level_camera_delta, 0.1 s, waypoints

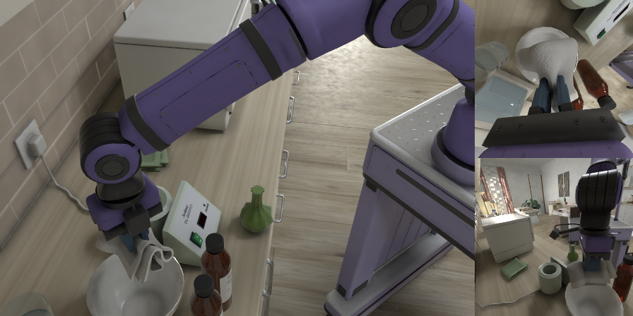R -169 572 449, 1 100 1, 79 -1 61, 14. Camera 772, 0 67 74, 100 0 0

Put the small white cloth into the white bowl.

R490544479499504501494
